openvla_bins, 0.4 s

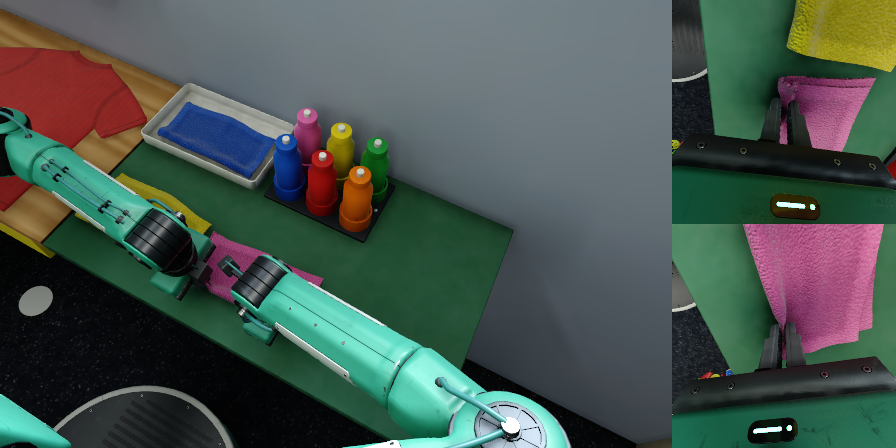R -100 175 851, 1 41 91, 47 -80 36, 6. L -255 106 888, 4 40 92, 46 -82 34, 9. Base. Camera 841, 4 -51 -86

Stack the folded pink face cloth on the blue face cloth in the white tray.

129 122 121 130 129 127 0 129 121 121 128 128 128 12 128 128 128
